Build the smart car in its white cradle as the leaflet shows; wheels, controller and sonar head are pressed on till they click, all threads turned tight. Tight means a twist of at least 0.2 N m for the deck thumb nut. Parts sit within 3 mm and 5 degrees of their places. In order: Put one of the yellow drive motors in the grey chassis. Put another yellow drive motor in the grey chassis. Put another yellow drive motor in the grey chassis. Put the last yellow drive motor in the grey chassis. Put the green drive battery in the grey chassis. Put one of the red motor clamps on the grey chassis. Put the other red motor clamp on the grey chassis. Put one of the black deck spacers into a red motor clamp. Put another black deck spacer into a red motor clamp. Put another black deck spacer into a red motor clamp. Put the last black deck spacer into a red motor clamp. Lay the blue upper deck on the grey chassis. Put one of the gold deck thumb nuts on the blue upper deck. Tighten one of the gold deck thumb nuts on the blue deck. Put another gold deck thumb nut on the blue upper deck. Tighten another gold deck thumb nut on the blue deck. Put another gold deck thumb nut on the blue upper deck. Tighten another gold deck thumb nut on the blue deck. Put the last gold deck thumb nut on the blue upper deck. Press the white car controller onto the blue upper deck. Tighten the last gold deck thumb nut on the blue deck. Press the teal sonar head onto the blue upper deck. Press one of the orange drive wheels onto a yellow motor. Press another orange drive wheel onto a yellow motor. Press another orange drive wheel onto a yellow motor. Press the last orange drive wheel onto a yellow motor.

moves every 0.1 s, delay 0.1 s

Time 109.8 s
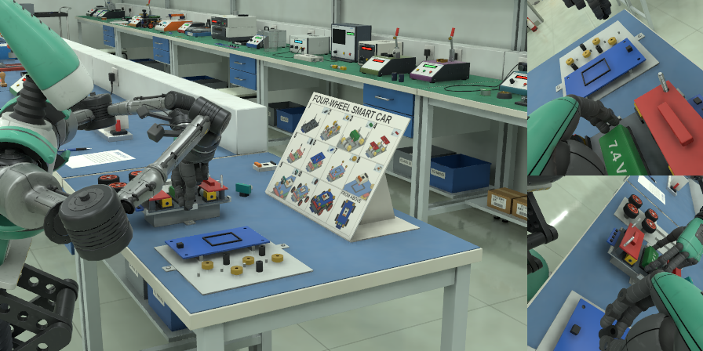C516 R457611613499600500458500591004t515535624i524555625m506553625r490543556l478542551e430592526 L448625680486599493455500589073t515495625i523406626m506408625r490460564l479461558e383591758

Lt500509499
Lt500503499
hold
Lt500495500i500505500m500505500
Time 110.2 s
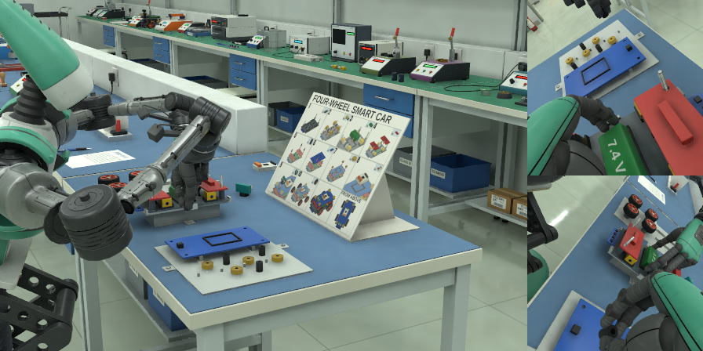C516 R457611613499600500458500591004t515535624i524555625m506553625r490543556l478542551e430592526 L448625680486599493455500589083t515502624i523405625m506405625r490460566l479461560e383591758

Lt500494500
Lt500494500i500505500m500505500
Lt500495500i500505500m500505500
Lt500495500i500505500m500505500
Lt500499500i500501500m500500499
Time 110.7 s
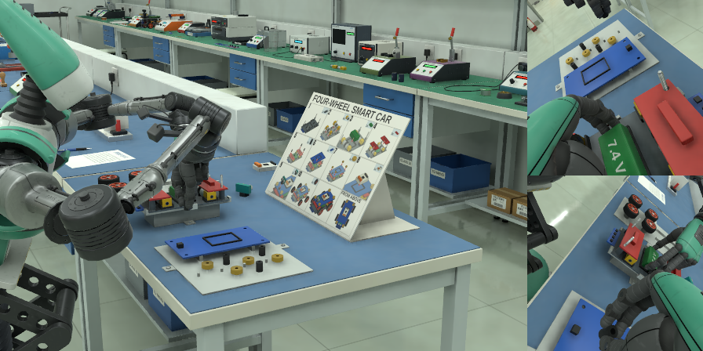C516 R457611613499600500458500591004t515535624i524555625m506553625r490543556l478542551e430592526 L448625680486599493455500589069t515496624i523411625m506411626r490460566l479461560e383591758

Lt500493500i500502500m500502499r500500499l500500499
Lt500487500i500505500m500505499r500500497l500500497
L501499500t501484500i500507500m500507500
Lr500500497l501500497
L501499501t501484499i499509500m500509499r500500497
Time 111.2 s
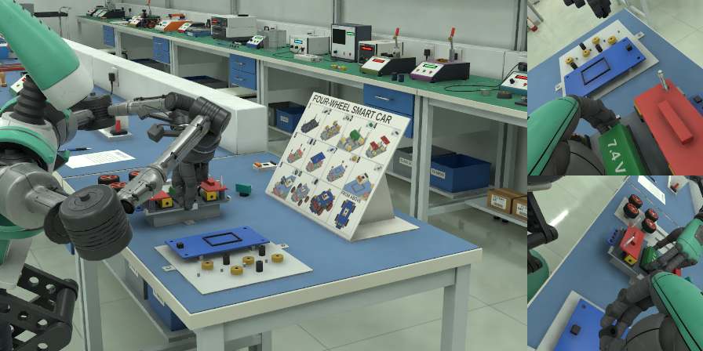C516 R457611613499600500458500591004t515535624i524555625m506553625r490543556l478542551e430592526 L448625680486599493455500589067t515494624i524412625m506411625r491460564l479461557e383591758

L501499501m500508499l501499498
L501500501500500498500r499500497l500500498
L500500500502500495500
L499501500503500493500r500499497l500500498
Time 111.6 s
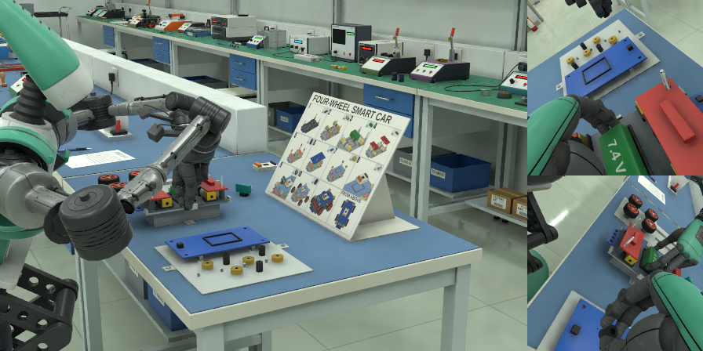C516 R457611613499600500458500591004t515535624i524555625m506553625r490543556l478542551e430592526 L449625681487599493455500589067t516494624i524412625m506412625r490460560l479460554e383591758

L499501499504500492500
L499501499504500493500
L499501499503500494500r499499498l500499499
L498502500502500496500
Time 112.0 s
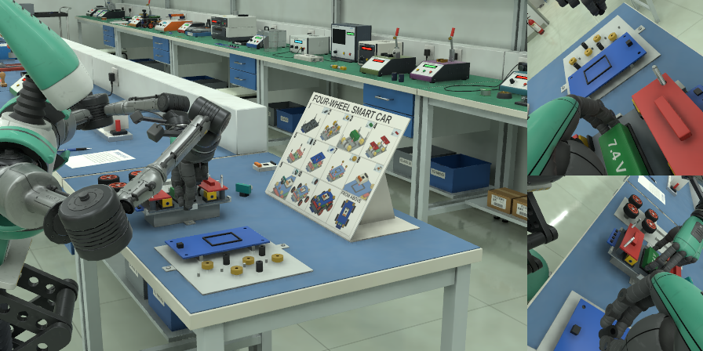C516 R457611613499600500458500591004t515535624i524555625m506553625r490543556l478542551e430592526 L449626680496600498455500589067t516494624i524412625m507412625r490459558l479460553e381591758

L498502500
L499502500t499484499i500509500r500498499l500499499
hold
hold
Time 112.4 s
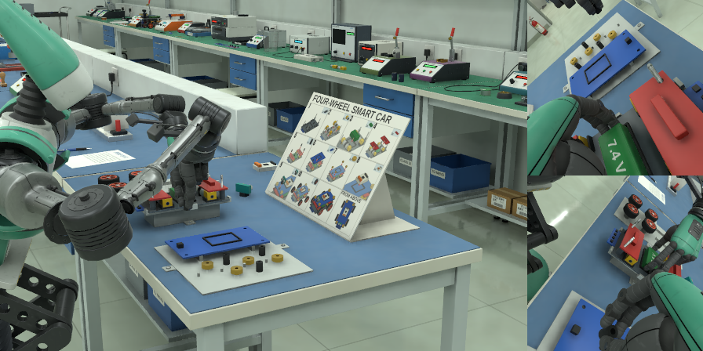C516 R457611613499600500458500591004t515535624i524555625m506553625r490543556l478542551e430592526 L448626680500600500455500589067t516494624i524412625m506412625r490458556l478459551e379590759

hold
Lt499492500i500504500m500504500
L500501500500501500500t501500500i499500500m500501500
Lt500501500i500499500m500499500
L500500500t500501500i500498500m500498500
L499495500t500501500i500498500m500498500
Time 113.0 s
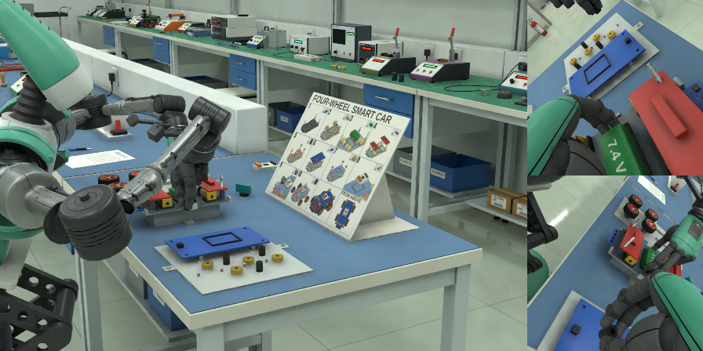C516 R457611613499600500458500591004t515535624i524555625m506553625r490543556l478542551e430592526 L448626680500600500456500590070t516496624i524411625m506411625r490457556l478458551e380591759

L499489500500499500500t500502500i500497500m500497500
L499480500t499505500i500496500m500495500r500502504l500501503
L500475500m500497500r500501503e504492499
L500477500r500502506l501502506e505491498
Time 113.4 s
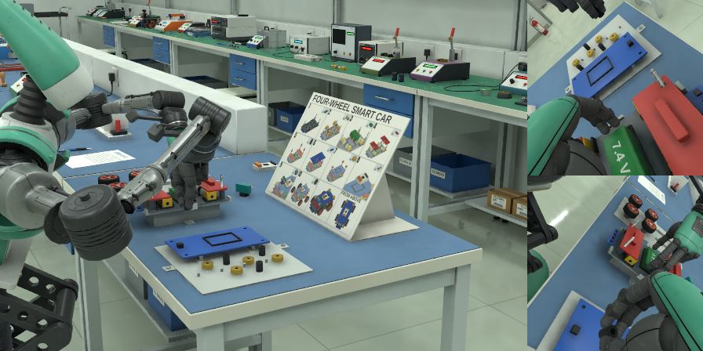C516 R457611613499600500458500591004t515535624i524555625m506553625r490543556l478542551e430592526 L448622680500600500455500589076t516498624i524407625m507407625r490457557l478459552e380590759

L500484500r500500504l500501503e503493499
L499491500r500500504l500500503
Lt500499500r500500502l500500502
Lr500500502
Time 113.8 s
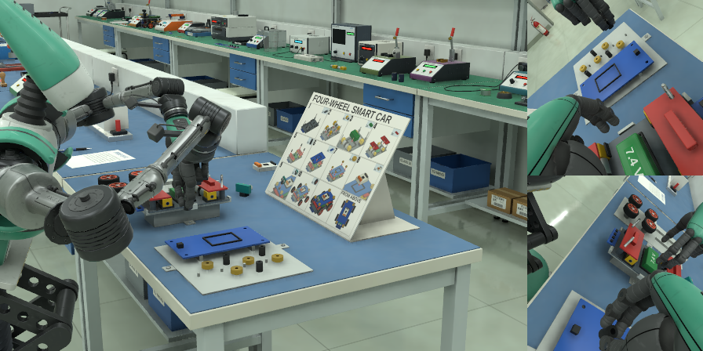C516 R457611613499600500458500591004t515535624i524555625m506553625r490543556l478542551e430592526 L448615680500600500455500589080t515501624i524406625m507406625r490459563l478460557e381587758

hold
Lr500500501l501500501
R497499504 L500497500r500501501
R493498512 L500492500
R486496525t500513496i498495499m500494497 L501483502r500501501l500501501
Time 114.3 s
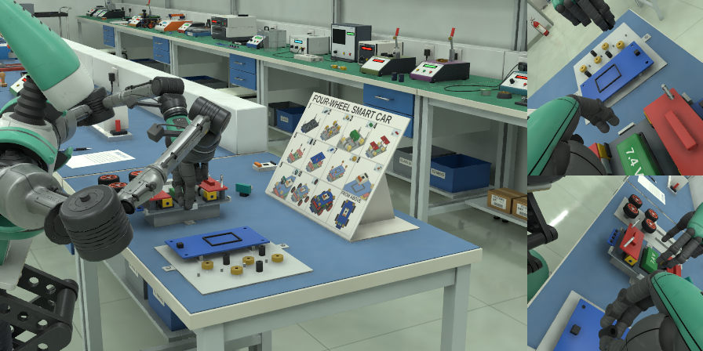C516 R457611613499600500458500591004t515535624i524555625m506553625r490543556l478542551e430592526 L448615680500600500455500589080t515501624i524406625m507406625r490459565l479460559e381587758

R478494540e518495521 L502473507
R472492551e523493529 L506467518
R468491557e526491537 L511465530
R467492560e526490543 L515467541
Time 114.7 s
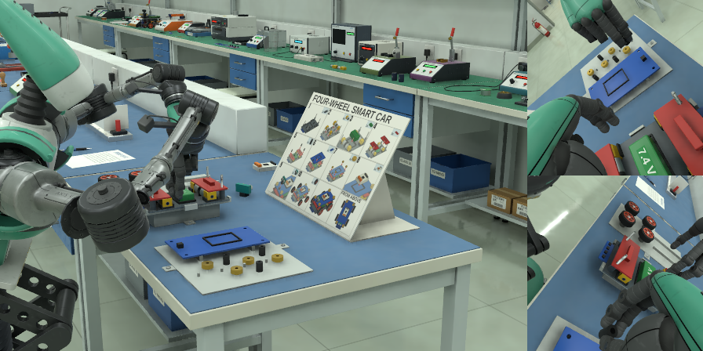C516 R450609628499600499458500591004t515535624i523556626m506553625r490543556l478542551e437590534 L450605683500600500455500589080t515501624i524406625m507406625r490460566l478461560e382585758

R467492560e524488548 L518469548
R467491560e521486551 L518475547500499500500
R467491560e517484554 L515484540
R467492559e513484556 L510494527
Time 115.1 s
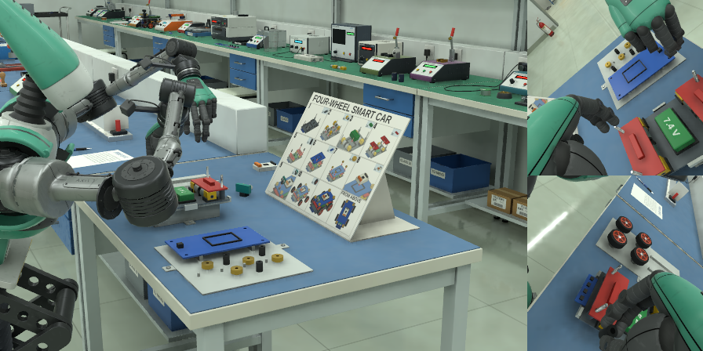C516 R437606652499600499458501591004t515535624i523556626m506553625r490543556l478542551e447585553 L456593701500600499454501589080t515501624i524406625m507406625r490460566l478461560e382582757

R468493557e508484556 L505501514
R473499548e503488548 L502504505
R481507536
R489513521
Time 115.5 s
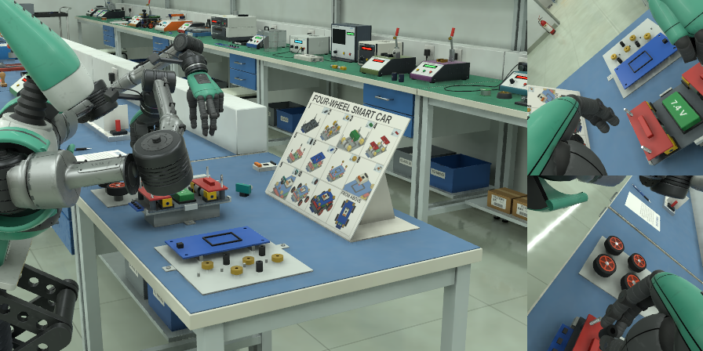C516 R425604674499600498458501591004t515535624i523556626m506553625r490543556l478542551e451579575 L459593709500600499454501589080t515500624i524406625m507406625r490460566l478461560e383583757

R495515509
R499510502
hold
hold
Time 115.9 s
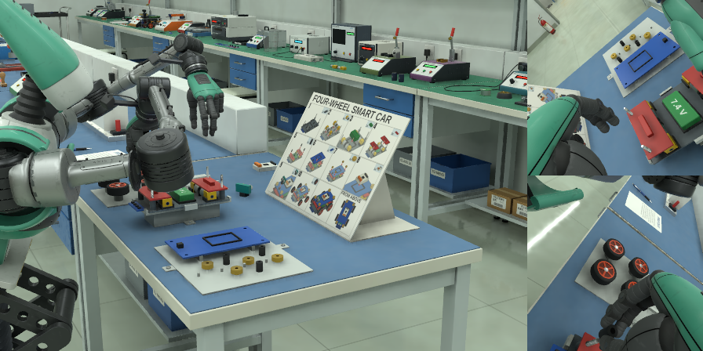C516 R422609680500600499458501591004t515535624i523556626m506553625r490543556l478542551e452580580 L459593709500600499454500589080t515500624i524406625m507406625r490460566l478461560e382582757

hold
hold
R501501498502500501500
R502503497504500502500
R502504497504500502500
